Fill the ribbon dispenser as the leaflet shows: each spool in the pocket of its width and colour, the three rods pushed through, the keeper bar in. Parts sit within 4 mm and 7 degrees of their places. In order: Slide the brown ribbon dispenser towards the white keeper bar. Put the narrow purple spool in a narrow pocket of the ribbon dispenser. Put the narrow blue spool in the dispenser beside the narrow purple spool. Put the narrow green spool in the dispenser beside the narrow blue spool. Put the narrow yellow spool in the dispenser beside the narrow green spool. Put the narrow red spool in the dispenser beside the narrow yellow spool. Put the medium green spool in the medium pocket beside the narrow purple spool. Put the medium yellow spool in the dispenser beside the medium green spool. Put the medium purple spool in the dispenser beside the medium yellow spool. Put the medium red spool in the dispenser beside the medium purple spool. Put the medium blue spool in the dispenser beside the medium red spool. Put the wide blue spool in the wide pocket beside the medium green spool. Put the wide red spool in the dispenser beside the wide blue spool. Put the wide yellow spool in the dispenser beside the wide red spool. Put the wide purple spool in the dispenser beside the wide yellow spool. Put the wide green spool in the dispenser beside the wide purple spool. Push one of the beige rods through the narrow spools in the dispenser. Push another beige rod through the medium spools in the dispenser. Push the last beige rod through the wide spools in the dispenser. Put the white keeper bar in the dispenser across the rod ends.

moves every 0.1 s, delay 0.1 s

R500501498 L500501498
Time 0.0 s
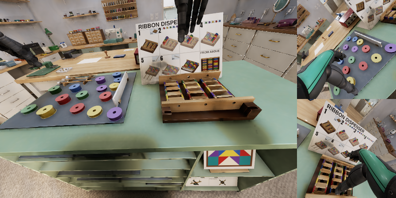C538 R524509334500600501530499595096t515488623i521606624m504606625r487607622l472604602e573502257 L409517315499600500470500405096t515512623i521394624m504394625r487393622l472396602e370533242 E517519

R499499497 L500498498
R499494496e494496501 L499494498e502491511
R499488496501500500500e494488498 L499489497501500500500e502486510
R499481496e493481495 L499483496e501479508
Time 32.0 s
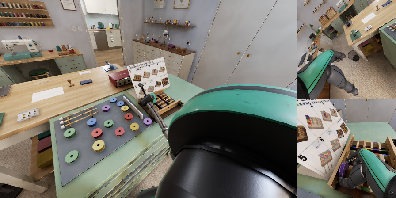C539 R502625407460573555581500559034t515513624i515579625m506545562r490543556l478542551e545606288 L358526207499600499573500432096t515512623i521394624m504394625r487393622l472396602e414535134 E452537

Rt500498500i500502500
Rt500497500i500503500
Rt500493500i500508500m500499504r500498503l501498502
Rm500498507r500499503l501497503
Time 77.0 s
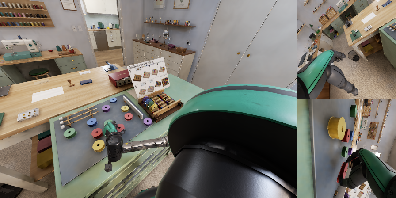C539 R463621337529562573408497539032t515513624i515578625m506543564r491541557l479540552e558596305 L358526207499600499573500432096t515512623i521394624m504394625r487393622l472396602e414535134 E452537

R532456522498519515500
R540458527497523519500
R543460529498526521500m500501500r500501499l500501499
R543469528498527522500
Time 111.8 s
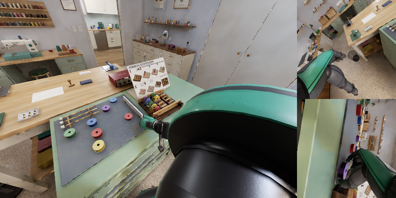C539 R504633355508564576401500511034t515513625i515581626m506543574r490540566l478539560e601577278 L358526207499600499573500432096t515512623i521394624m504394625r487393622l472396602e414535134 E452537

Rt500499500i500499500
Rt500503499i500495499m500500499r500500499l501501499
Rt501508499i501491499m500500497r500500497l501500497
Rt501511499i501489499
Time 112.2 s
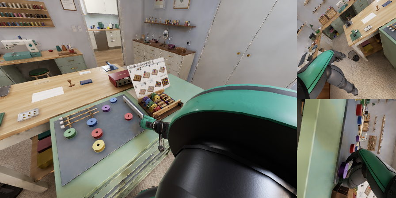C539 R504633355508564576401500511032t515513624i515579626m506543573r490540565l479539559e601577278 L358526207499600499573500432096t515512623i521394624m504394625r487393622l472396602e414535134 E452537

Rt501513498i501488498m500500497r500500497l501500497
Ri501488498m500500497r500500497l501501497
Rm500500497
Rt500512499m500500497r500500497l500500498
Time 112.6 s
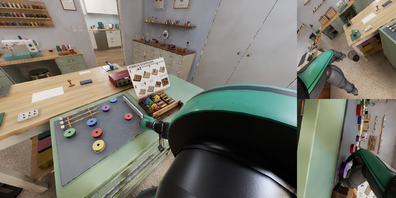C539 R504633355508564576401500511031t516514624i515579625m506543569r490540561l479540555e601577278 L358526207499600499573500432096t515512623i521394624m504394625r487393622l472396602e414535134 E452537

R501500498m500500497r500500497l500500498
R501492498
R502481499m500500497r500501498l500501498
R502469502499502502500
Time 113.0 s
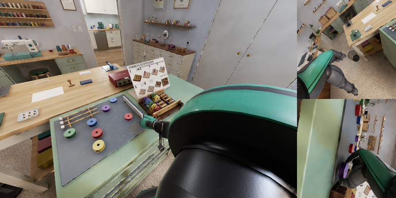C539 R504629355508564576401500511032t515514624i515578625m506543566r490540558l479540553e602575279 L358526207499600499573500432096t515512623i521394624m504394625r487393622l472396602e414535134 E452537

R501461506498506505500
R500461516497513511500m500501498r500501499l500501499e489508523
R500465526495520517500e479523521
R499469533494525520500e469535521
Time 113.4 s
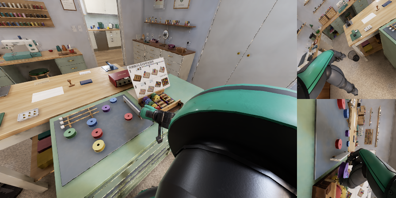C539 R504613362512569571405486529032t515514624i515578625m506544563r490541557l478541552e601575281 L358526207499600499573500432096t515512623i521394624m504394625r487393622l472396602e414535134 E452537

R499471535494526521500m500501500r499501499e461539523
R500473535495527521500e456538526
R501475534495527522500
R504480531495527522500r500502499
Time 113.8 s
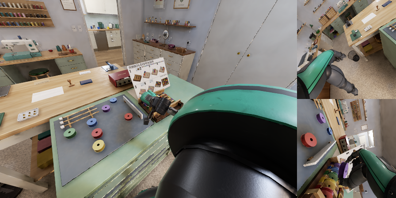C539 R504602377514579560431464563032t515514624i515578625m506545563r490542556l478541551e588589284 L358526207499600499573500432096t515512623i521394624m504394625r487393622l472396602e414535134 E452537

R507485529494526521500
R510491526494527521500
R513495524495527521500
R516499521495527521500
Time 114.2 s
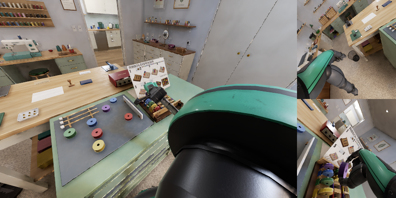C539 R507597388509587548474456586032t515514624i515578625m506545563r490543556l478541551e572599287 L358526207499600499573500432096t515512623i521394624m504394625r487393622l472396602e414535134 E452537

R518502519494527521500e455511515
R520506518494527521500e457508515
R522508517494527521500e458506514
R524511515494527521500e459504514
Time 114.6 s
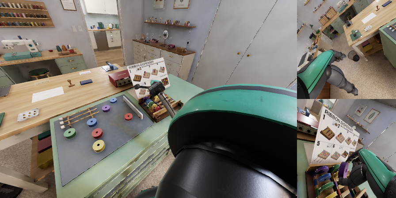C539 R515599396497592538522463590032t515514624i515578625m506545563r490543556l478541551e557604289 L358526207499600499573500432096t515512623i521394624m504394625r487393622l472396602e414535134 E452537

R524513514494527521500e462501514
R525515513494527521500
R526516511495526520500
R524515509495523518500
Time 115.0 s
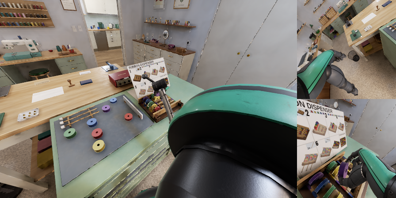C539 R524605402482592535563484576032t515514624i515578625m506545563r490543556l478541551e545605291 L358526207499600499573500432096t515512623i521394624m504394625r487393622l472396602e414536134 E452537

R521514507495520515500
R516511505497515511500
R511508502498510507500
R506504500499505504500
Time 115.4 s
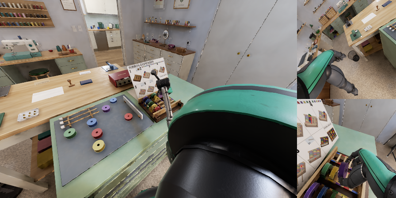C539 R530609404474590535580500560032t515514624i515578625m506545563r490543556l478541551e540604293 L358526207499600499573500432096t515512623i521394624m504394625r487393622l472396602e414536134 E452537

hold
hold
R500510500e502497509
R498519501e505498507
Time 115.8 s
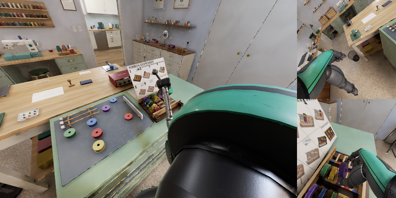C539 R530610405473590535581501559032t515514624i515578625m506545563r490543556l478541551e540604293 L358526207499600499573500432096t515512623i521394624m504394625r487393622l472396602e414535134 E452537

R498524502e505498506
R498523501501501500500e500498506
R499519500
R499512499
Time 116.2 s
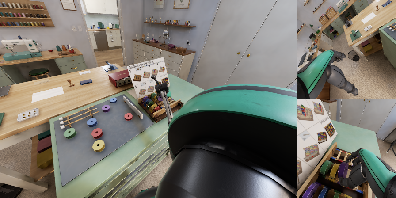C539 R529619406474590536581500558032t515514624i515578625m506545563r490543556l478541551e544605291 L358526207499600499573500432096t515512623i521394624m504394625r487393622l472396602e414535134 E452537

R500507499
R501506499
R502506498503500503500e499498505
R504506496506500505500e505500499
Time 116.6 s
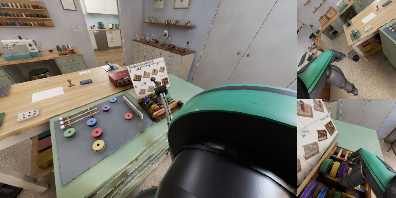C539 R529621406473589537581500558032t515514624i515578625m506545563r490543556l478541551e545605290 L358526207499600499573500432096t515512623i521394624m504394625r487393622l472396602e414535134 E452537

R505507495508500506500e510501495
R505508494509500507500e508501493
R504508494509499507500e505501494
R503508495507499506500e503500497
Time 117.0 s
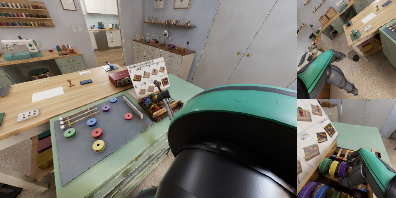C539 R530624404465581548581500559032t515514624i515578625m506545563r490543556l478541551e551607283 L358526207499600499573500432096t515512623i521394624m504394625r487393622l472396602e414535134 E452537

R502505497504500504500e499500503
hold
Rt502513499
hold
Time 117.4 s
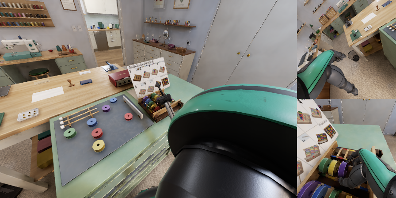C539 R530625404463578551581501559032t515514624i515578625m506545563r490543556l478541551e553607280 L358526207499600499573500432096t515512623i521394624m504394625r487393622l472396602e414535134 E452537

Rt501510499i500491499
Rt500503500i500497500
Rt499499500i500501500
Rt499498500
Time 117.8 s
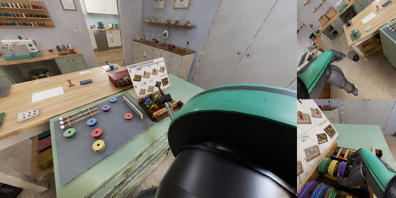C539 R530625404463578551581501559034t516513625i515579625m506545563r490543556l478541551e553607281 L358526207499600499573500432096t515512623i521394624m504394625r487393622l472396602e414535134 E452537

Rt499498500i500502500
Rt500498500i500502500
Rt500495500i500505500m500499502r500499501l500499501
Rt500493500i500507500m500499505r500500503l500499504
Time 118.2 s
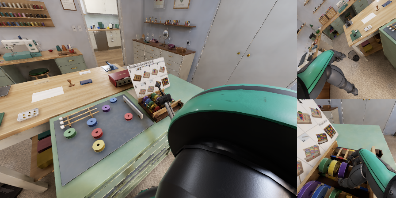C539 R530625404463578551581501559038t515510625i515582625m506545563r490543556l478541551e553607281 L358526207499600499573500432096t515512623i521394624m504394625r487393622l472396602e414535134 E452537

Ri500506500m500498507r500499504l500499503
Rm500499507r500497505l501499506
Rm500500506r500498506
Rr500500504l501499504
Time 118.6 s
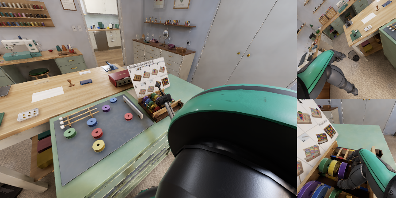C539 R530625404463578551581501559046t515504625i515588625m506543571r490540562l479540557e553607281 L358526207499600499573500432096t515512623i521394624m504394625r487393622l472396602e414535134 E452537

R501500498m500501503r500501503l500500502
R501492498t500501500r500500502
R501481498m500500501l500500501
R500468498500499499500
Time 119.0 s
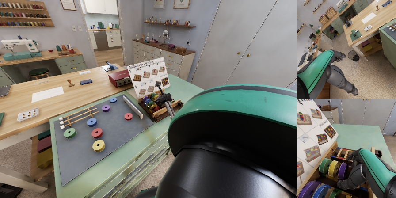C539 R530621404463578551581501559046t515505625i515588625m506544574r490541565l478539559e552607281 L358526207499600499573500432096t515512623i521394624m504394625r487393622l472396602e414535134 E452537

R497462497500497496500r500499501
R487468491500490488500e501494522
R476479484500484480500e508493518
R470490480500480475500
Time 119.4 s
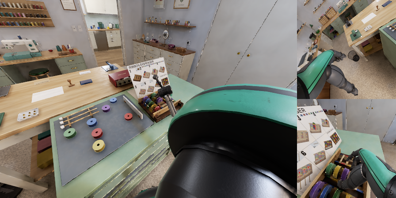C539 R525608400470583546572488568046t515505625i515588625m506544574r490540566l479539560e556605285 L358526207499600499573500432096t515512623i521394624m504394625r487393622l472396602e414535134 E452537

R468496479500478473500
R467500479500478473500
R467502479500478473500
R468504479500478473500
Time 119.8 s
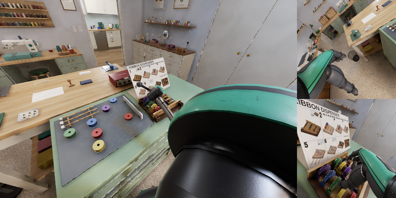C539 R511607392492591540538465586046t515505625i515588625m506544574r490540566l479539560e562603288 L358526207499600499573500432096t515512623i521394624m504394625r487393622l472396602e414535134 E452537

R468506478500478473500e500490526
R468508477500478473500e496490528
R468509478500478473500
R468510478500478473500
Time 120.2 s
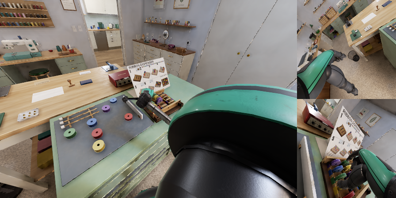C539 R498610383517589541493459591046t515505625i515588625m506544574r490540566l479539560e566599294 L358526207499600499573500432096t515512623i521394624m504394625r487393622l472396602e414535134 E452537

R468511478500478473500
R468513477499478474500
R469513477500479474500
R469514477500479474500
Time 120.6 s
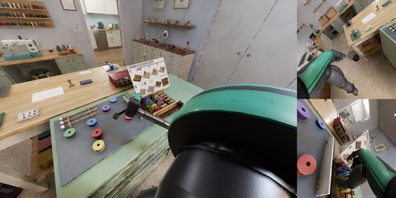C539 R484614374537579550451471582046t515505625i515588625m506544574r490540566l479539560e563597301 L358526207499600499573500432096t515512623i521394624m504394625r487393622l472396602e414535134 E452537

R470515478500479474500
R473514480499481477500
R478511483499484481500
R485508488500488486500
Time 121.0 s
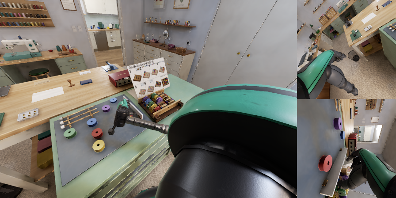C539 R473618367547564561424494565046t515505625i515588625m506544574r490540566l479539560e556596306 L358526207499600499573500432096t515512623i521394624m504394625r487393622l472396602e414535134 E452537

R491506491500492491500
R497504495
hold
hold
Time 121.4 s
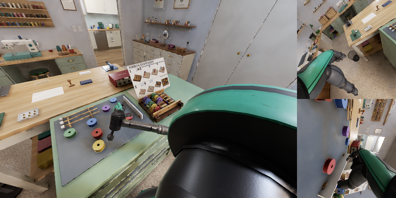C539 R470620365548560564420500559046t515505625i515588625m506544574r490540566l479539560e554596306 L358526207499600499573500432096t515512623i521394624m504394625r487393622l472396602e414535134 E452537

hold
R502501499500500500500
hold
R501504499
R502511500
R502518500e488501502
R502522500
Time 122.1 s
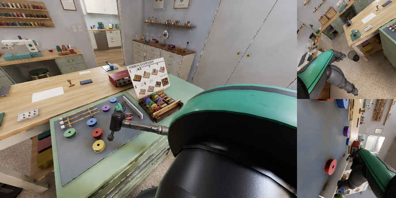C539 R470623365548560564420500559046t515505625i515588625m506544574r490540566l479539560e554597306 L358526207499600499573500432096t515512623i521394624m504394625r487393622l472396602e414535134 E452537

R502521501
R502518499500499500500
R502514499
R502512499
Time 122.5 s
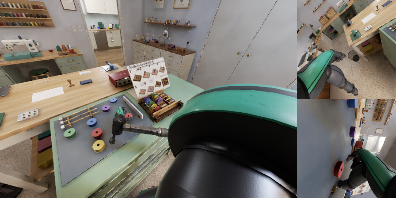C539 R470631365547560565419500559046t515505625i515588625m506544574r490540566l479539560e554597305 L358526207499600499573500432096t515512623i521394624m504394625r487393622l472396602e414535134 E452537

R502509499
hold
hold
hold
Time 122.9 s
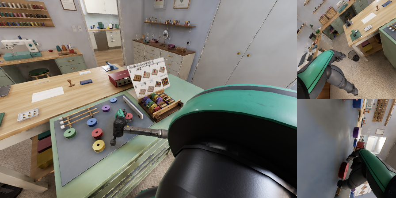C539 R470633366547560565419500559046t515505625i515588625m506544574r490540566l479539560e554597304 L358526207499600499573500432096t515512623i521394624m504394625r487393622l472396602e414535134 E452537

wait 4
R502500500t500504500i500494500
Rt500509500i500489500
Rt500510500i500488500
R502501499t500510500i500488500
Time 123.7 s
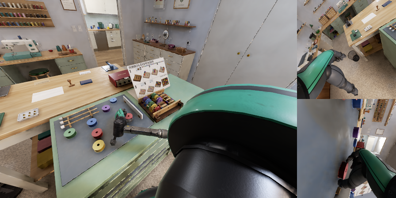C539 R470633366547560565419500559035t515512625i515579625m506544574r490540566l479539560e554597304 L358526207499600499573500432096t515512623i521394624m504394625r487393622l472396602e414535134 E452537

Rt500498500i500499500
Rt500503499i500495499m500500499r500500499l500500499
Rt501508499i501492499m500500497r500500497l501500497
Rt501512499i501490499
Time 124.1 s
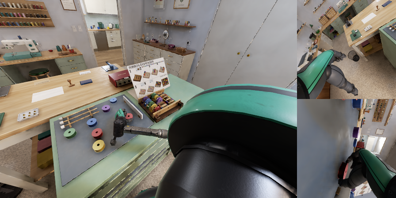C539 R470633366547560565419500559034t515511624i515577625m506544573r490540565l479539559e555597304 L358526207499600499573500432096t515512623i521394624m504394625r487393622l472396602e414535134 E452537

Rm500500497r500500497
Rt501513499i501488498m500500497r500500497l501500497
Rm500500497r500500497
Ri501487498m500500497r500500497
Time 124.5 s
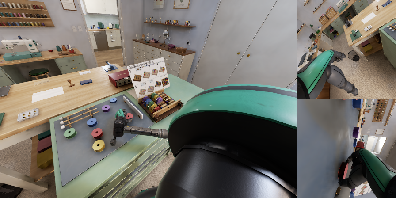C539 R470633366547560565419500559033t515512624i515577625m506544569r490540561l479539555e555597304 L358526207499600499573500432096t515512623i521394624m504394625r487393622l472396602e414535134 E452537

Rm500500497r500500497l500500498
R502495499
R502485499m500500497r500501497l500500498
R504472501500502502500
R508462503500506506500t500513499m500500497l500501499
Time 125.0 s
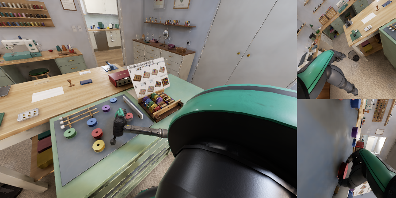C539 R470629366547560565419500559033t515512624i515577625m506544566r491540558l479539553e555597305 L358526207499600499573500432096t515512623i521394624m504394625r487393622l472396602e414535134 E452537

R515462507500512512500
R523469511500520518500m500501498r499501499l500501499
R529477514500525523500
R531481515500526525500
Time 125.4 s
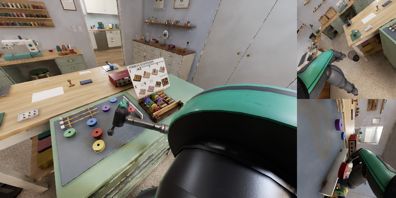C539 R477615369546570554435485574033t515512625i515577625m506544563r490541557l479540552e557597304 L358526207499600499573500432096t515512623i521394624m504394625r487393622l472396602e414535134 E452537

R532483516500527525500r500502499l500501499e490505497
R533484516500527525500
R534486516500527525500
R537489516500527525500
